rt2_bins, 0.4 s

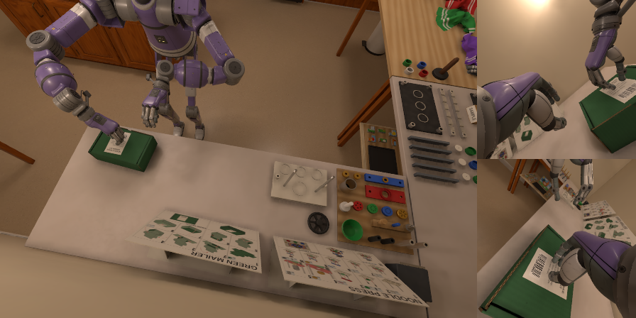R 602 -85 926, 16 -2 -99, 17 99 1, 20, tips 15 31 124, 21 65 125, 4 66 125, -13 68 121. L 549 81 998, 60 -1 -80, -78 19 -59, 40, tips 15 -19 124, 21 -74 125, 4 -74 125, -12 -74 121. Base. Camera 1060 448 1826, -42 1 -91, -9 99 5

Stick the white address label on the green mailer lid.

0 113 130 114 128 128 128 189 128 128 128 128 128 128 128 128 128 128 128 128 131 141 129 114 143 127 150 128 128 128 128 128 128 128 128 128 128 128 128 128 128 128
